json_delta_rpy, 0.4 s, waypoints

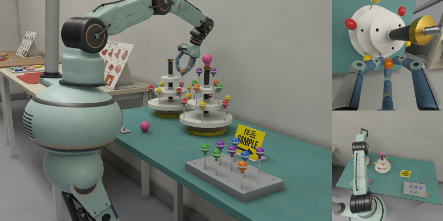R 598 288 214, -22 34 -92, 35 90 25, 20, tips 0 -17 146, 18 10 146, -14 8 146. Base. Camera -503 -1315 499, 51 82 -24, 85 -53 0

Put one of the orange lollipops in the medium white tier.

{"arm": {"position": {"x": -1.0, "y": -0.6, "z": -10.1}, "grip": 0.04, "thumb": {"thumb_x": 0.0, "thumb_y": 5.2, "thumb_z": -2.1}, "index": {"index_x": -7.2, "index_y": -4.1, "index_z": -3.1}, "middle": {"middle_x": 7.1, "middle_y": -3.2, "middle_z": -3.1}}}
